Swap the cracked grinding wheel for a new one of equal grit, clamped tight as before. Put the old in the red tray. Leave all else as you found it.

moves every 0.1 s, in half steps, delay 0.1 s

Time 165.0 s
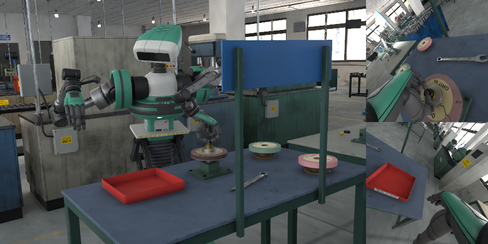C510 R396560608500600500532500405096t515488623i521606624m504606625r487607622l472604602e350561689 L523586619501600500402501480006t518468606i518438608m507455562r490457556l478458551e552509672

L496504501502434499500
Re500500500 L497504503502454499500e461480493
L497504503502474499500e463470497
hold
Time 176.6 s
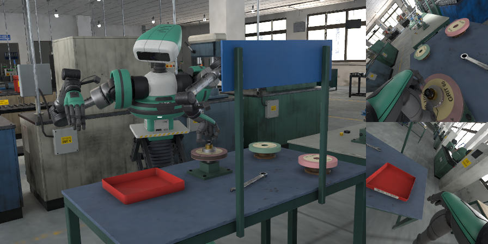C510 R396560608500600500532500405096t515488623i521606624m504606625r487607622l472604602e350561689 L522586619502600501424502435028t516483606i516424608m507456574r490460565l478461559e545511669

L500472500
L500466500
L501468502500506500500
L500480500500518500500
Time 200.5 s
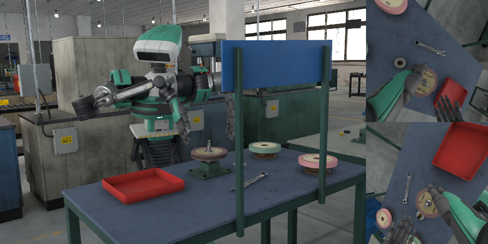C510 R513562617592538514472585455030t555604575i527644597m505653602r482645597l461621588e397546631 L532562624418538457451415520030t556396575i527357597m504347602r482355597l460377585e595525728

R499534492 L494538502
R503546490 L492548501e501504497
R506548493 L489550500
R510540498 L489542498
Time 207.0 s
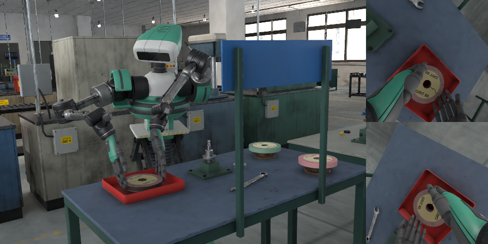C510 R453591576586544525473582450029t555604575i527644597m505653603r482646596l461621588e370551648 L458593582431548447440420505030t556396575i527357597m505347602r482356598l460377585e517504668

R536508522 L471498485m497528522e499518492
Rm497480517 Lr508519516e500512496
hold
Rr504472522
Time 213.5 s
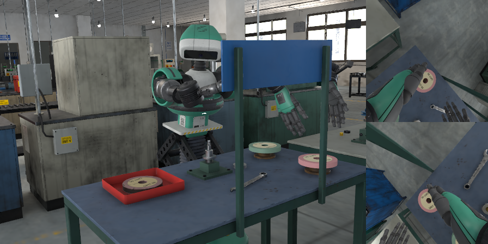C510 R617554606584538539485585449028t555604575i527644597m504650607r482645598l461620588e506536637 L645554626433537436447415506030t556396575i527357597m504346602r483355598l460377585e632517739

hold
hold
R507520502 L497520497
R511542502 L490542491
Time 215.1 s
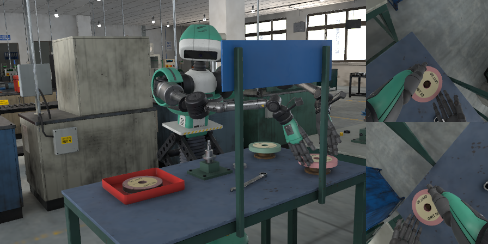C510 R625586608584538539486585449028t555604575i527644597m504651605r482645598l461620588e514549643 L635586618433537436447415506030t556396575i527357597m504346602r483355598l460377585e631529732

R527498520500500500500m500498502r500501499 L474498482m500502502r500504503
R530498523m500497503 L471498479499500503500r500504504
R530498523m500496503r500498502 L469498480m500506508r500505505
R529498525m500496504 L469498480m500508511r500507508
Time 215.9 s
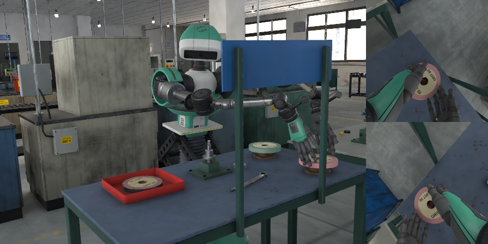C510 R631586611583542537482582446034t555604575i527644597m505661590r482654585l461621588e521547648 L631586615436542436443418502034t556396575i527357597m504338590r481347586l460377585e629527729

R508496514m499487515r499488515 L480498493m500514517r502514517
R507496512m499487515r499487516 L480496493m500514517r502515517
Rm499485517r499486517 L480496493m500515517r502515517
Rm499488515r500485517 Lm500515517r502516517
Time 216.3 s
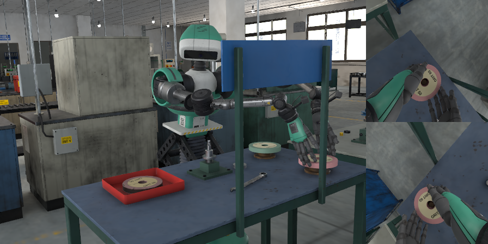C510 R630586610583543537481582446033t555604575i527644597m505659592r482652587l461621588e520547647 L632586615436542436443418502033t556396575i527357597m505341594r482350590l460377585e629527729

Rm499488515r500485517 Lm500516517r502516517
Rm499487516r501484518 Lm499517518r502516517
R514490520r501484518 L476492488m499518518r502516517
R514478520m499485516r501483518 L474478488m499518518r502517517e499496496
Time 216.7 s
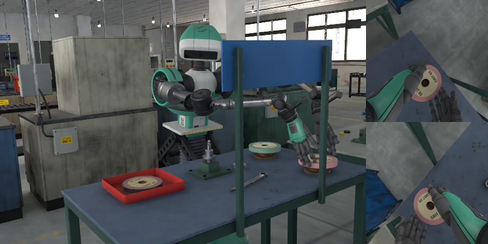C510 R630586610583543536481582446032t555604575i527644597m504658595r481650590l461621588e520547647 L632586615436543436443418502032t556396575i527357597m505343596r482352593l460377585e630528729

R517460521m499486516r501483518e499488498 L473460487m500519519r503515516
R517442523m500485516r502482519e501480497 L473442487r504516516
R516430526m500485517r503481520e504478499 L472430489m501519519r504517516
R516412526m500485516e504470499 L472412489m501521520r504516516
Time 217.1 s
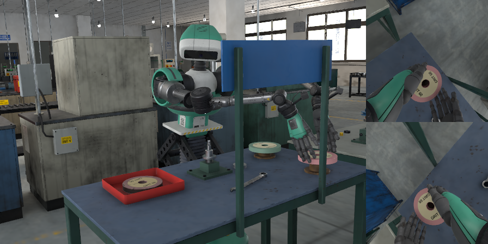C510 R629581609583543536480582446032t555604575i527644597m503657597r480649591l461621588e519544646 L632581615436543436443418501031t556396575i527357597m504344599r481353595l460377585e629524730

R516396524m501484516r503480520 L467396487m500521520r504517516
R499394526m501483517r503478521 L450394487m500521519r504517516
R477404528508498488500m500482517r503477522 L427402489492508512500r505517516
R447430529m500483517r503476522 L398428490
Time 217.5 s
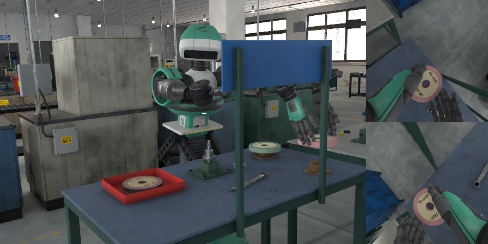C510 R628563609583544536480582446031t555604575i527644597m505656598r482649593l461621588e518536644 L631563616437544436443418501031t556396575i527357597m504345600r481354596l460377585e628516731

R426458530508498486500m500482517r503475522 L374456490490510512500e494472507
R415480530509498486500m499482517r503475522e390530454 L364478492490510512500
R413490531m499482518r503474523e391530467 L362488493490510512500m499522519r504518516
R413492531509496486500m499481518r503473523 L363490495490510512500
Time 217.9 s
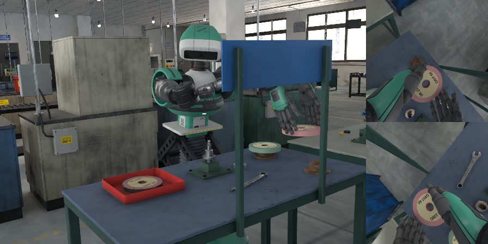C510 R609554610584544533478581446031t555604575i527644597m505655600r482647594l461621588e498537634 L613554617435544438443418502031t556396575i527357597m505345600r482354596l460377585e627507733

R414496533509498486500l500499500 L363492495490510512500
R416496532509498486500m499482517 L363490495491510514500m499524520r505519517
R415496530509498486500m499482517r503473522 L360492494491510514500
R415494528l499504495 L361492495489510515500m499525521
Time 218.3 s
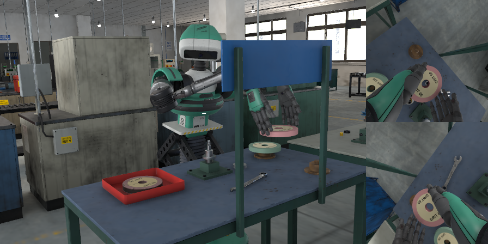C510 R587554612584544530476581447030t555604575i527644597m505654601r482647595l461619590e476541631 L591554618434545440442418503031t556396575i527357597m505345600r482354596l460377585e623501732

R415494528509496486500 L361492495489510515500r505520518
R417496530509498486500m499482516r503472522 L361492495489510515500m498525521e465482471
R416496528r503472522e399500532 L362492497489510515500m498526522r505521518
R418496527511498483500r503471523e396490542 L364490497
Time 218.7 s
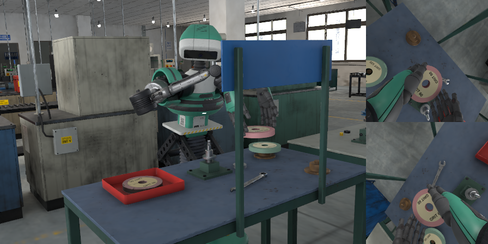C510 R564554613585545527474581447030t555604575i527644597m505654601r482646596l461620589e454542634 L568555619432545442442419504031t556396575i527357597m505345600r482354596l460377585e615495727

R418496527m499481516 L363490495489510517500m498527522
R418498527509498484500r504472522 L363492495489510517500r505521518
R420498526 L364492497489510517500m498528523r505522519
R425496527509498484500m498482516 L368492497
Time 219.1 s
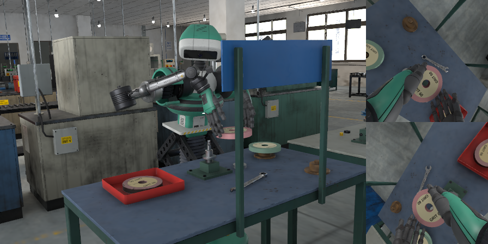C510 R541555615586545525473581448030t555604575i527644597m505653602r482646596l461620588e431538644 L546555620431546444442419506031t556396575i527357597m505345600r482354596l460377585e604490721

R433496528511498483500 L378490495487508518500m498528523
R454496526 L399490494487508518500
R478498521509496484500 L420490492489508517500m498529523
R503498520 L447490490r506522519
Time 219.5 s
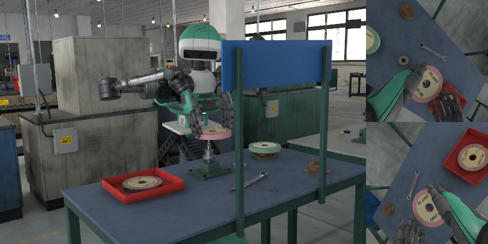C510 R522555616586545524472581448030t555604575i527644597m505653602r482646596l461621588e416529660 L527556622430546445442419507031t556396575i527357597m504345600r482354597l460377585e593487715

L464488490488506520500
Lm498528523r506522518
L470488490
hold
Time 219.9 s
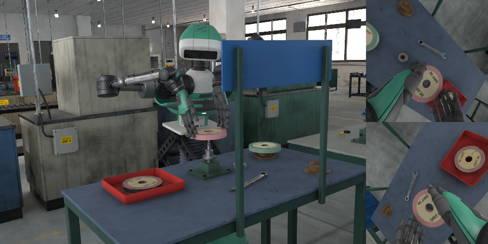C510 R519555616586545523472581448030t555604575i527644597m505653602r482646596l461621588e414527663 L524556622429546446442419507031t556396575i527357597m504345600r482355597l460377585e591487714

R527496520
Lr507522518
Rm497482516
hold
R529506521 L472498489
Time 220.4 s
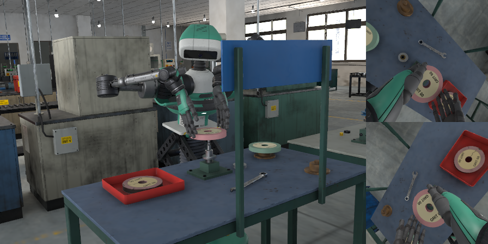C510 R519555616586545523471581448030t555604575i527644597m505653602r482646596l461621588e414527663 L524556622429546446442419507030t556396575i527357597m504346601r482355598l460377585e591487714

R532518522509496486500 L475510490488506520500
R534528521 L475520490m499528522
R532532522 L474524488e511526485
R529532521 L472524489m498529523e512532480
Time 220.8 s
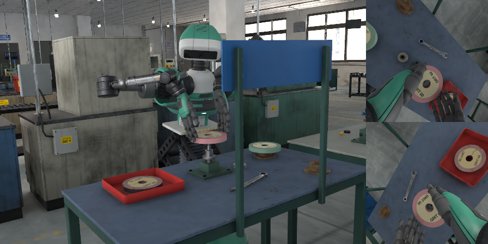C510 R519559616585546523470580448030t555604575i527644597m504653602r482646596l461621588e414527663 L524561622429545446442419508030t556396575i527357597m505346601r482355598l460377585e592488714

R528528522 L470518490490504519500e513530484
R528516522 L470508490
Lr507521517
hold
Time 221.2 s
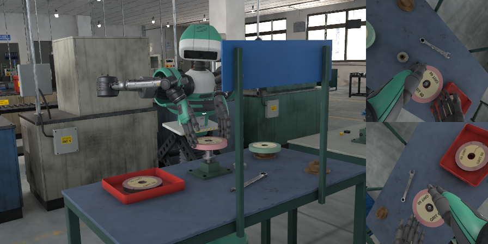C510 R519565616585546523470580448030t555604575i527644597m504653602r482646596l461621588e414528663 L525566622429545446443418507030t556396575i527357597m505346601r482355598l460377585e593492711

R529498521m498482517
hold
R529506521 L470496490
R528516523m498483516 L470508490e509520490
R528522523m498483515 L469514492e506520489
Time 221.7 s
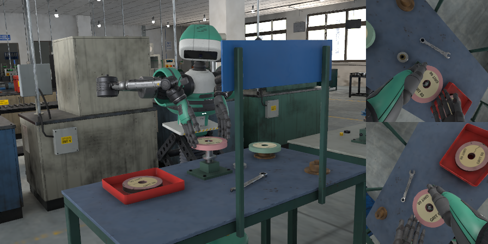C510 R520565616585547523470580448030t555604575i527644597m504654602r482646596l461621588e414528663 L525567622429545446443418507030t556396575i527357597m505346601r482356598l460377585e593492711

R528522522 L469514491e496512489
R529520521 L470510488m497529522r507520517e488504492
R528518523m498482516 L470508488e485500493
R528520523 L470510488e482500492
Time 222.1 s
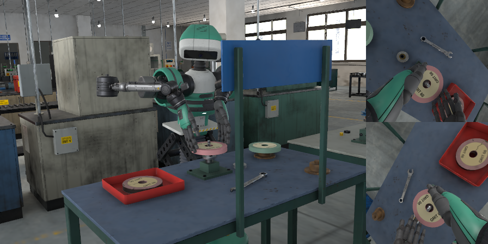C510 R519570616585547523470580448030t555604575i527644597m505653602r482646596l461621588e414527664 L524572623429546446443418507030t556396575i527357597m505346601r482356598l460377585e592493710

R529518521511496483500 L470510488e482500492
R529520521 L470508488e482502492
R530518523 L470508488r507520516e484504491
R528510523 L470502488e488506492
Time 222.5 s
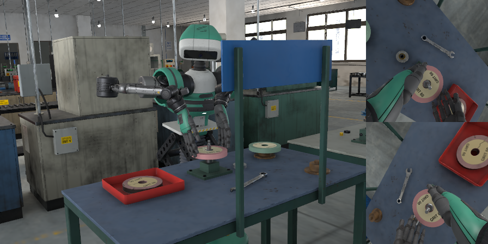C510 R519575616585547523470580448030t555604575i527644597m505653602r482646596l461621588e414528663 L525576623429546446442419507030t556396575i527357597m505346602r482356598l460377585e588492709

Lr507519516
R529504521m496482515 Lr506518515
Lm495528521
Lr505517515
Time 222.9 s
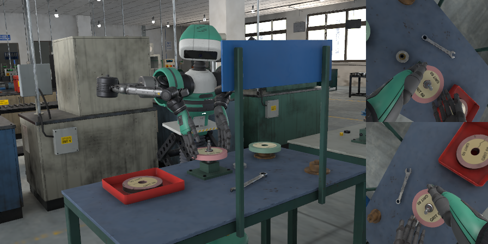C510 R519576617585547523470580448030t555604575i527644597m506653602r483646596l461621588e414528663 L525578623429546446442419507030t556396575i527357597m506347602r484357599l460377585e586491709

R524502519m495483515r502472522 L476492488r505517514
R516502515 L482492492m494527521
R506504510 L492494497r505516514
R498504505 L503492501r505515512
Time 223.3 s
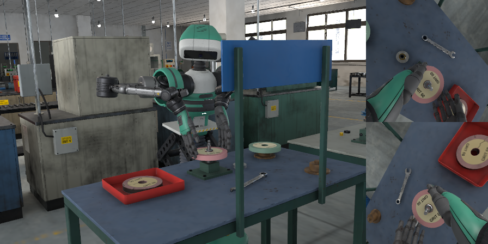C510 R519576616585547523470580448028t555604575i527644597m505651604r483644599l461621588e413527664 L525578623429545446443419507029t556396575i527357597m505349604r483358600l460377585e587491710

R492502501m495487511r501475518 L509492507r504514511
R487500499m495489509r501480513 L512494510m494520514r504513510
R484498498r501484510 L515494511
R481498496m497495503r501490507e492500512 L516492513m496513508r502504503e535506512
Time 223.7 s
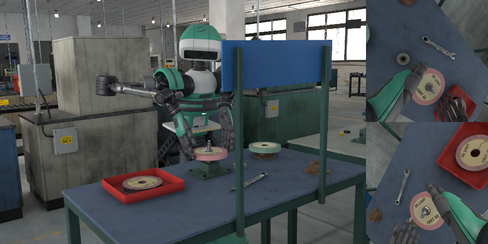C510 R515577614587543525474582449024t555604575i527644597m503641614r483633609l461621588e412525666 L530577625427541446446417510024t556396575i527357597m504359613r486368609l460377585e591490712

R478484493m499500499r501495503 L523480515m498506504r500499499e546506521
R470464488m501507494r500501500 L530462516m499500500r497491493
R457446476499498498500m503512491r499511492 L544446520497504499500m500490493r497489491
R445432468494492502500m504512490r498518486 L555434526499508492500m504485488r497490492
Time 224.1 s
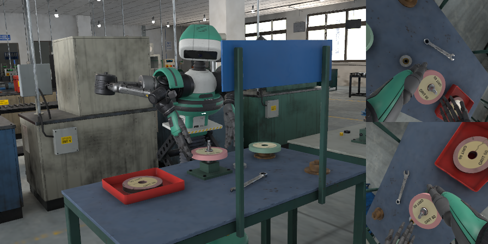C510 R509573613588540527477584451023t555604575i527644597m501639615r484625614l461621588e410525670 L534573628425538446449415512020t556397575i527357597m500367619r486369610l460377585e599490717

R447446467488484507500m503509491r499515487 L547452523501514485500m505485487r498491491
R459474471483478511500m501505494 L530480512500520478500m504490491r498494493
R468494474479474512500r500504496 L519502504500524472500m501494494
R472498472477472513500 L515508501501524470500m500497497
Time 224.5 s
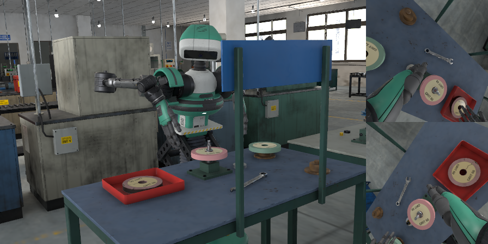C510 R498563607583546532478578442029t555604575i527644597m504652603r483643600l461621588e410524671 L544564633424546453441421517028t556397575i527357597m504350605r483357599l460377585e609490725

R473498474475474514500 L515508501501524470500m500498498
R472498478477474513500r500501498 L514506503500524472500e487494494
R472498478477474513500 L514506503500524472500
R474498478477474513500 L514506503501524470500
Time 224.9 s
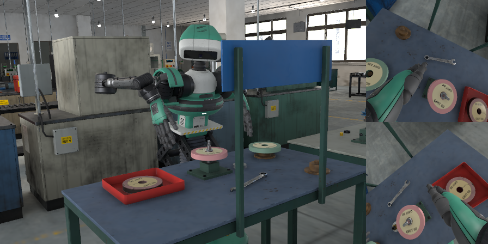C510 R492563601570560539485566426030t555604575i527644597m504653602r483645598l461621588e410525669 L547566633429562467430435529030t555396575i527357597m504346602r482356597l460377585e608490724

R474498476477474513500r500501498 L514508503501524470500e500510489
R474498478475474514500 L514508503500524472500e508518488
R474498478475474514500 L514508503500522472500e508520488
R475498480477474513500 L512508504499522470500e498510488
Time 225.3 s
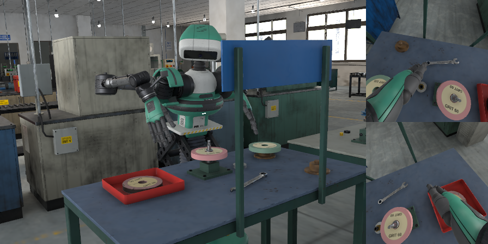C510 R485563596555573540495551414030t555604575i527644597m504653602r483642601l461621588e411525668 L551569634439577480424451542030t556396575i527357597m504346602r482356597l460377585e607491722

R472500478477474513500 L512510504501524470500e488498492
R472498478477472513500 L510508503502524471500
R472500478477474513500 L512510504502524471500e493502492
R473498480477474513500 L513508506499524470500e499508492
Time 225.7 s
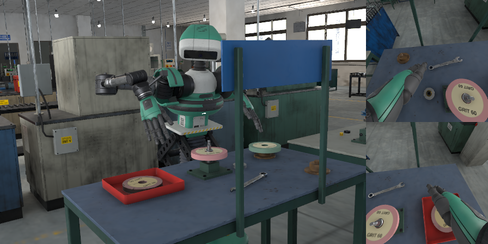C510 R479564592539585536509535407030t555604575i527644597m504653602r483642601l461621588e411526667 L554571635455589490423467555030t555396575i527357597m504346602r482356597l460377585e606492720

R473498480477474513500 L513510506499524470500
R473500480477474513500 L510510505500522472500
R473502480477474513500 L510510505502522471500e493502492
R473500480477474513500 L510510505501524470500e498510490
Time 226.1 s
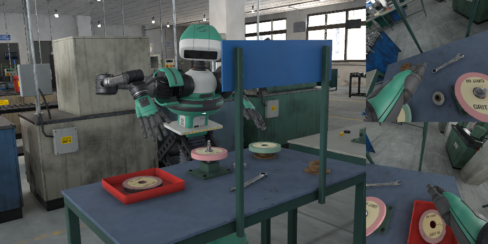C510 R472564587524593527525521405030t555604575i527644597m504653602r483642601l461621588e411525668 L558573637474596496429483569030t555396575i527357597m504346602r482356597l460377585e604492718

R473500480475474514500 L513524506499524470500e506522487
R473500480475474514500 L513544506500522472500e505530481
R474500482477474513500 L510570505501516480500e511552472
R474500482478474510500 L504588500500508489500e520576469
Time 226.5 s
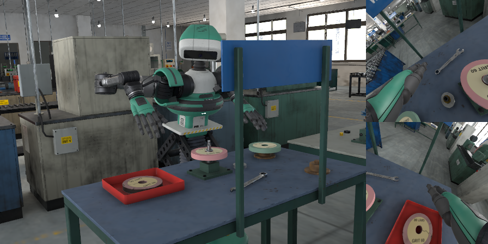C510 R466564582510599514542508409030t555604575i527644597m504653602r483642601l461621588e410525670 L561579638495600500440497580030t555396575i527357597m504346602r482356597l460377585e605497715

R479502484482478509500 L501586502e517576472
R485500489486484508500 L500564500e512556480
R490500495491492505500 L500536500500500500500e507536491
L500512500
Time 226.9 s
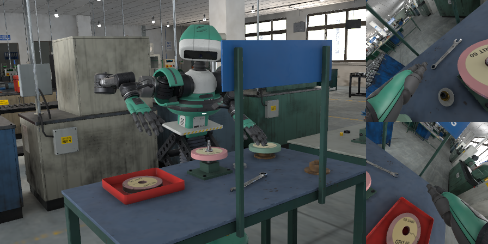C510 R461565578501600501556500417030t555604575i527644597m504653602r483642601l461621588e409525671 L562596638500600500443500582030t555396575i527357597m504346602r482356597l460377585e608511710

hold
hold
R500500500
hold
Lt501500500i500501501
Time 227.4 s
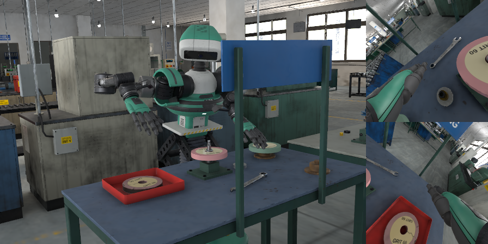C510 R460564578500600500556500417030t555604575i527644597m504653602r483642601l461621588e409525672 L562597638500600500443500582030t555396575i527357597m504346602r482356597l460377585e608513709

Lt514512507i500506507m500504504r500503504
Lt523538524i499515515m501516514r502531521l501512511
Lt509568540i498529522m502528519r505581514l508550519
Lt470587543i498530519m502538517r507596474l516578494
Lt441580526m501528510r506567451l516566464
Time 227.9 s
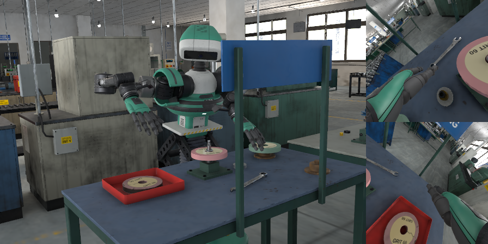C510 R460564578500600500556500417030t555604575i527644597m504653602r483642601l461621588e409525672 L562597638500600500443500582049t577431597i526372612m505363616r484394619l463395599e608513709

Lt449550508i499510505m500518504r503523459l517529458
Lt472524498m500507501l506504479
Lr500500494l501501494
Lt496503499r500499496l500500497
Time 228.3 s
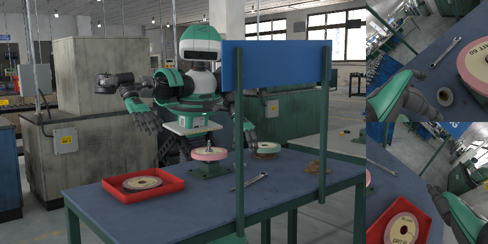C510 R460564578500600500556500417030t555604575i527644597m504653602r483642601l461621588e409525672 L562597638500600500443500582096t519509624i524393624m506393626r490460570l479461562e608513709

L497504499t498496501i500507501m500504500
L487520494t498490501i500513501m500510500
L479536489t499490501i500514501m500512500
L479546489t500489500i500505500m500512500e488546479
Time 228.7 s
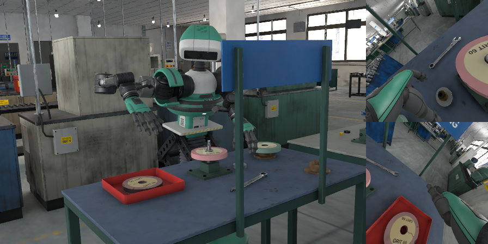C510 R460564578500600500556500417030t555604575i527644597m504653602r483642601l461621588e409525672 L561599637500600500443500582092t515507624i524402625m506398625r490460566l479461560e607514708

L486546492t500496500i500504500m500505500e494554483
L495542498t500496500m500504500e502542493
L498538501t500497500i500502500e502542495
L500532500t500501500m500501500e503542497
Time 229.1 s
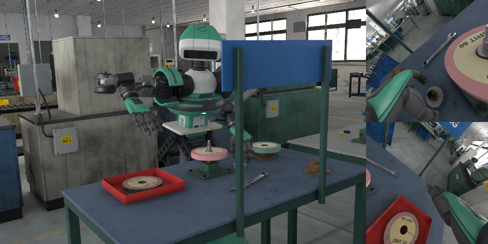C510 R460565578500600500556500417030t555604575i527644597m504653602r483642601l461621588e409524672 L557609636500600500443500582074t515498625i524410626m506409625r490460566l479461560e606524705

L500528500t500499500i500501500m500501500e504530500
Lt500494500i500504500m500503500r500500499l500500499
L501504502t500501500i500499500m500501500r500501500l501500500
L501500502t500501500i500499500
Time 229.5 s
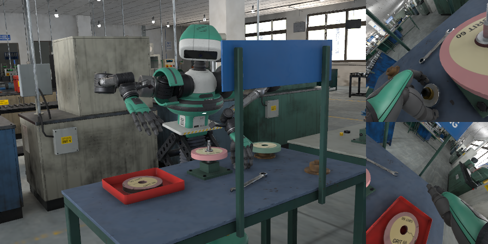C510 R460564578500600500556500417030t555604575i527644597m504653602r483642601l461621588e409524672 L557614636500600500444500583069t515495625i524412626m506411625r490460566l479461559e606530704

Lt500502500l500500501
Lt500496500i500504500m500504500
Lm500505500r500499500
Lt500496500i500504500m500505500
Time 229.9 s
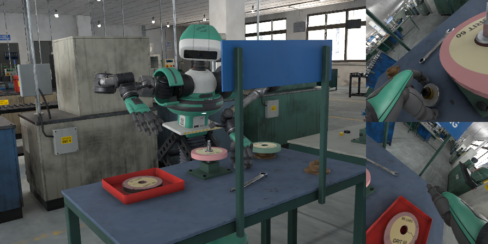C510 R460564578500600500556500417030t555604575i527644597m504653602r483642601l461621588e409524672 L557614636500600500443500583069t515495625i524412626m506412625r490460566l479461560e606530704

Lt500496500i500504500m500505500
Li500505500m500505500
Lt500497500m500505500
Lt500496500i500505500m500505500
